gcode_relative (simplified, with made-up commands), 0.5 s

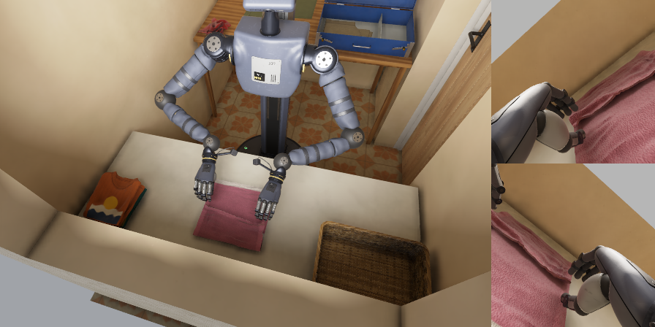R 602 -124 45, 53 8 -85, 84 12 53, 34, tips 15 23 124, 21 72 125, 4 72 125, -13 72 122, -28 74 109. L 624 103 44, 54 -8 -84, -83 12 -54, 34, tips 15 -23 124, 21 -71 125, 4 -71 125, -13 -72 122, -28 -74 110. Base. Camera 1093 234 1110, -53 -20 -82, -27 96 -6

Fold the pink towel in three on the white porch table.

T1 G91 G1 X-38.5 Y4.6 Z18.0 A-1.8 B10.6 C-0.2 S44.3
T1 M100 (thumb) -0.2 -5.3 0.0
T1 M100 (index) 0.1 4.1 0.0
T1 M100 (middle) 0.0 4.4 0.0
T1 M100 (ring) 0.0 4.5 0.1
T1 M100 (little) 0.0 4.1 0.0
T2 G91 G1 X-45.4 Y0.0 Z17.9 A1.5 B10.6 C0.1 S44.7
T2 M100 (thumb) -0.2 5.5 -0.2
T2 M100 (index) 0.1 -5.4 0.0
T2 M100 (middle) 0.0 -5.5 0.1
T2 M100 (ring) 0.0 -6.0 0.1
T2 M100 (little) -0.1 -5.7 0.0
